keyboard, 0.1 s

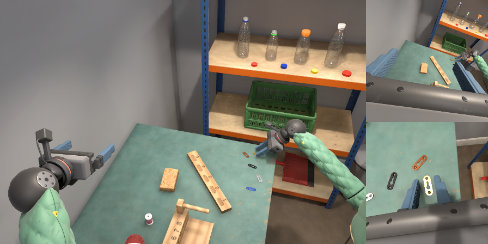R 296 1099 1003, -67 73 9, 14 0 99, 28. L -271 556 543, 20 38 90, 98 -5 -20, 110. Camera 1120, -4 66 75, 100 6 0

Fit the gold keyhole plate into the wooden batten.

R> a1 f1 q1
